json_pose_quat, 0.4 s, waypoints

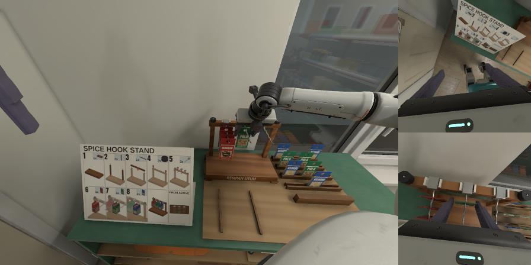R 492 -483 1004, 41 -27 -87, -54 -84 0, 67. L 414 151 1279, 0 0 -100, 0 -100 0, 128. Base. Head -30 36. Camera 146 -44 1385, 70 -41 -59, -50 -87 0
{"right": {"position": [0.492, -0.483, 1.004], "rotation": [0.072, 0.928, -0.273, 0.243], "gripper": 0.067}, "left": {"position": [0.414, 0.151, 1.279], "rotation": [0.000, 1.000, 0.000, 0.000], "gripper": 0.128}, "base": [0.000, 0.000, 0.000], "head": [-0.525, 0.628]}

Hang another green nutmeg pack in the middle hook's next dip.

{"right": {"position": [0.467, -0.474, 1.063], "rotation": [0.071, 0.928, -0.273, 0.243]}, "head": [-0.523, 0.628]}
